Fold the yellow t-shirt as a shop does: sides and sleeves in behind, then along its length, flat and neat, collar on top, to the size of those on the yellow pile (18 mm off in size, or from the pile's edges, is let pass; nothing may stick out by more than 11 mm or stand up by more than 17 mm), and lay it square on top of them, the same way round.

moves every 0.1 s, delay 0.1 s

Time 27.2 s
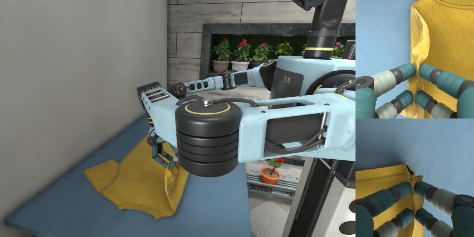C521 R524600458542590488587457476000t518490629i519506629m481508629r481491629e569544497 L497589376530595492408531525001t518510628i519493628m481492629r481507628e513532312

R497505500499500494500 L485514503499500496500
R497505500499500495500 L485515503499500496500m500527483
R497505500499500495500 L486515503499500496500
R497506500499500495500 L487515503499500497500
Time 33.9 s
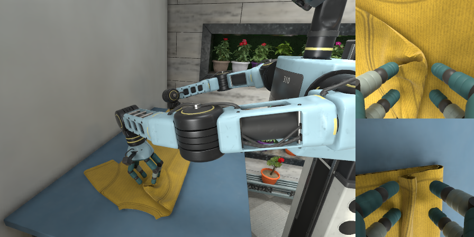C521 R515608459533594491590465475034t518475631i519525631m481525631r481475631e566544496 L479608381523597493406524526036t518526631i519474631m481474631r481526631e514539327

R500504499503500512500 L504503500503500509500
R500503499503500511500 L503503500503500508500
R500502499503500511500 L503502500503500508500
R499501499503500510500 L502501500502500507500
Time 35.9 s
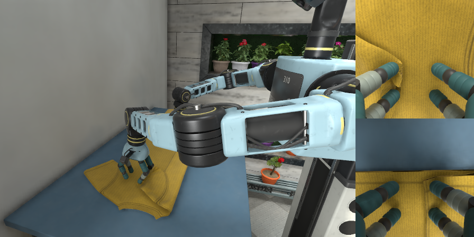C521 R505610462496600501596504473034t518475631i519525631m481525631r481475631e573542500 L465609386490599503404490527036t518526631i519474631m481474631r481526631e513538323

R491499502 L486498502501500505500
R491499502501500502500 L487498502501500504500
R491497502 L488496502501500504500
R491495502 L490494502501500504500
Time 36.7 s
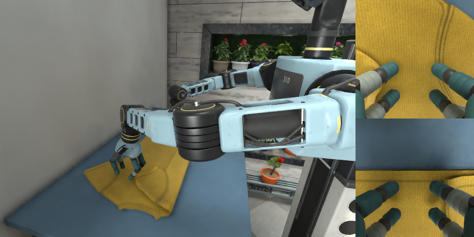C521 R499607464494600502596507473034t518475631i519525631m481525631r481475631e570542498 L458606388482598505405481527036t518526631i519474631m481474631r481526631e513536326

hold
hold
hold
B501500500
B507500500
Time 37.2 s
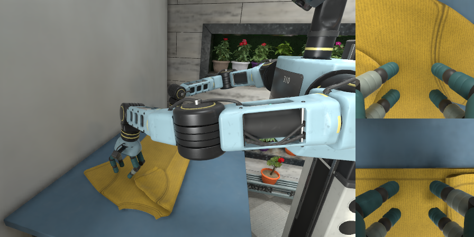C521 R498606464493600502596507473034t518475631i519525631m481525631r481475631e570542498 L458605388482598505406481527036t518526631i519474631m481474631r481526631e513536325

B517500500
L499501499 B529500500
B540500500
B546500500
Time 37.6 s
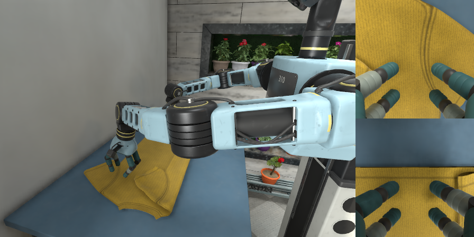C521 R490606465493600502596507473034t518475631i519525631m481525631r481475631e558542500 L450605389481598505406481527036t518526631i519474631m481474631r481526631e503536328

B548500500
B545500500
B539500500
B529500500
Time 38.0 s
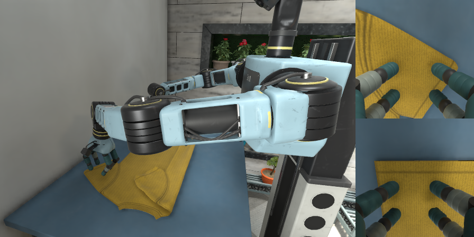C521 R470607468494600502596507473034t518475631i519525631m481525631r481475631e540542503 L430606393482598505406481527036t518526631i519474631m481474631r481526631e484536330

B517500500
hold
hold
hold
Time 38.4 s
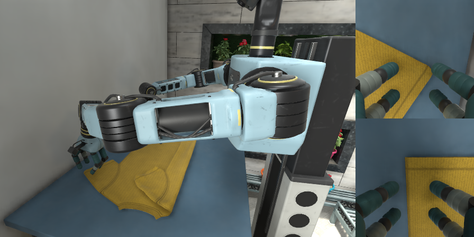C521 R465607469493600502596507473034t518475631i519525631m481525631r481475631e536542504 L424605394482598505406481527036t518526631i519474631m481474631r481526631e480536330

hold
hold
hold
hold
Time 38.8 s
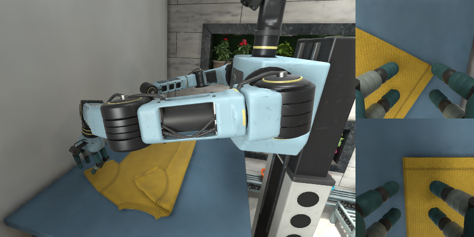C521 R465607469494600502596507473034t518475631i519525631m481525631r481475631e536542503 L424605393482598505406481527036t518526631i519474631m481474631r481526631e480536331

hold
hold
hold
R502501501500500499500i500501500m500501500 L502501500499500497500i500499500m500499500r500501500
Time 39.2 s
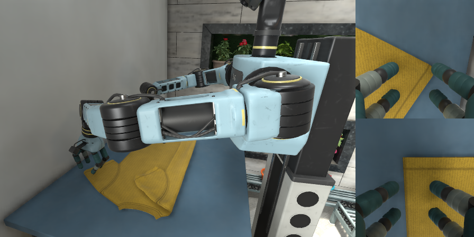C521 R465606469493600502596507473034t518475631i519525631m481525631r481475631e536542503 L424605393481598505406481527036t518526631i519474631m481474631r481526631e480536331

R505501503t500499500r500499500 L504503501499500495500t500501500
R506502505500500498500 L506504502498500493500
R507503506499500498500i500501500m500501500 L506505502498500493500t500501500i500499500m500499500r500501500
R506504505499500497500i500501500 L506505502498500493500i500499500r500501500
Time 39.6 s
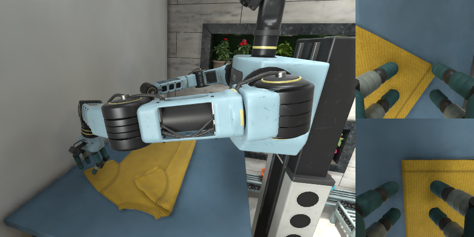C521 R466607470495600502596506473035t518474631i519525631m481525631r481474631e537542504 L425606394487599503405486527037t518527631i519473631m481473631r481527631e480537334

R506504504 L505505502498500493500
R505504503500500498500 L504505501499500494500
R504504503500500498500 L504506501499500495500
R503505502 L503506500499500496500
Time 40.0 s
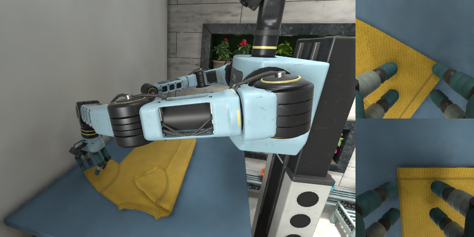C521 R467608472497600501596503473036t518474631i519526631m481526631r481474631e538542504 L426608395493600502404493527038t518527631i519473631m481473631r481527631e481538338

R503505501500500498500 L503506500499500496500
R503505500 L502506500499500497500
R502505499 L502506499499500497500
R502506499500500499500 L502506499
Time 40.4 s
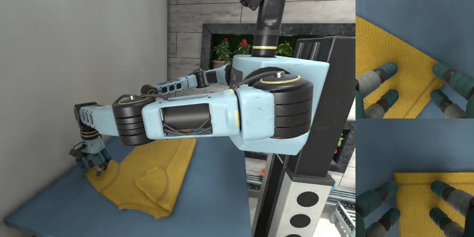C521 R468610473499600501596501473036t518474631i519526631m481526631r481474631e538542504 L427610395498600500404498527038t518527631i519473631m481473631r481527631e482539343

R501506499 L502506499
L502505499
R501502499
hold
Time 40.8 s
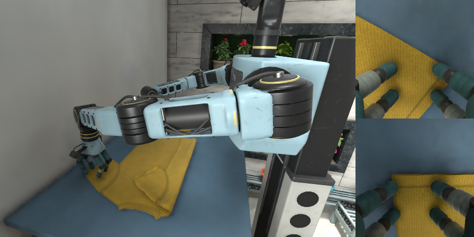C521 R468612472500600501596500473036t518474631i519526631m481526631r481474631e537543503 L427612395499600500404500527038t518527631i519473631m481473631r481528631e483540345

Rm500501500 Li500499500
hold
R501501499500500500500i500501501 Lm500499500
Rt500502499i500499500m500499500r500502499 Lm500500501r500499500
Rt500501500m500500501r500501500 Lt500496500i500506499m500506499r500493499
R502501499 L503502498t500491498i500513497m500514497r500486497
Rt500506499i500492498m500492498r500508498 Lt500485496i500523493m500523493r500476493
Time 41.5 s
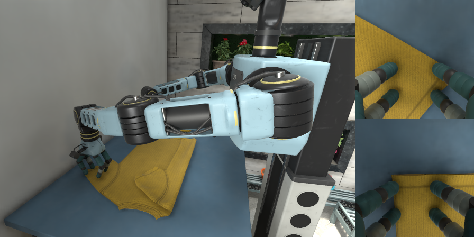C521 R469612472500600500596500473034t518475631i519525631m481525631r481475631e537543503 L427612395499600500404499528034t518525631i519475630m481475631r481525631e483540345

R503501499t500512497i500482495m500483495r500518495 L503501498t500483494i500525490m500525490r500475490
Rt500519493i500472489m500473489r500528489 L504500498t500490497i500515495m500515495r500485495
R503500499t500517494i500476490m500476490r500524490 L504499498t500496500i500505500m500506499r500495499
R504499498t500509498i500488496m500488496r500512496 L505499498t500500502i500499503m500501501r500499501
